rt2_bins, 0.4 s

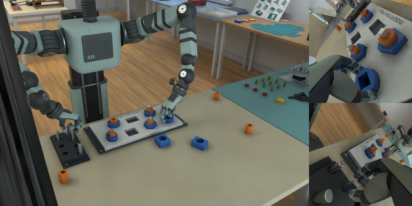R 391 -227 62, 0 0 -100, -13 99 0, 22, tips 13 22 104, 20 57 105, 5 57 105, -9 34 56. L 458 185 35, -1 1 -100, -26 97 1, 44, tips 13 -11 105, 19 -68 105, 4 -68 105, -9 -36 47. Base. Camera 1344 -406 698, -75 44 -49, 50 87 1

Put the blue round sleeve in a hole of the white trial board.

0 128 128 127 128 128 127 205 128 131 128 128 124 128 128 125 128 128 128 128 128 128 128 128 128 128 159 126 149 136 129 116 130 128 117 132 128 128 128 128 128 128
